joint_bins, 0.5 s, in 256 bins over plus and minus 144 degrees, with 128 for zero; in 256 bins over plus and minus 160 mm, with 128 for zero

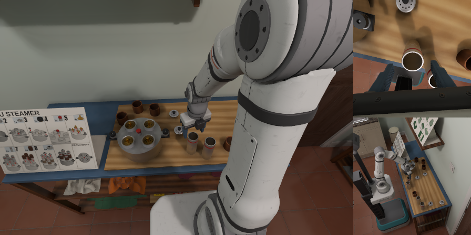R joints -5 9 137 0 34 -12, 397 31 174, 0 0 -100, 30 -95 0, 68. Torso joints 506. Base. Camera 0 142 753, 64 -6 -77, -10 -100 0

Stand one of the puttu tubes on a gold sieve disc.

128 133 129 127 121 129 158 128 128 128 128
